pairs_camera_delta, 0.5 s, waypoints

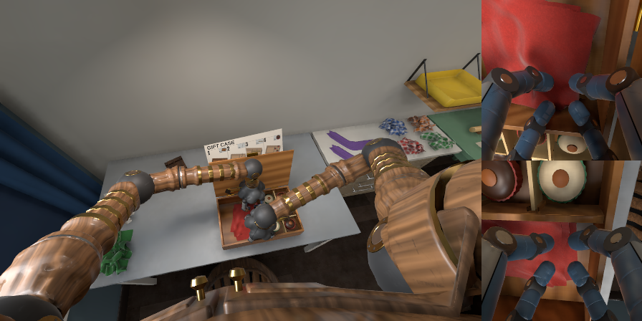R 81 322 898, -1 47 88, -57 72 -39, 32, tips 0 -26 179, 27 -3 179, -1 25 179, -26 0 179. L 55 221 971, 3 67 75, -82 -41 40, 32, tips 0 26 179, 26 0 179, 0 -26 179, -26 0 179. Base. Camera 1010, 0 -56 -83

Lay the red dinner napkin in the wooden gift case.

R: position x=-1 y=+2 z=-3 rotation rx=+0.0 ry=-0.1 rz=+0.3 grip=+7 thumb thumb_x=+0 thumb_y=+0 thumb_z=+0 index index_x=+1 index_y=+8 index_z=+0 middle middle_x=+3 middle_y=+7 middle_z=+2 ring ring_x=+0 ring_y=+0 ring_z=+0 | L: position x=-1 y=-3 z=-4 thumb thumb_x=+0 thumb_y=+1 thumb_z=+0 index index_x=+1 index_y=+0 index_z=+0 middle middle_x=+1 middle_y=+0 middle_z=+1 ring ring_x=+0 ring_y=+0 ring_z=+0 | base forward=+0 left=+0 turn_left=+0.0
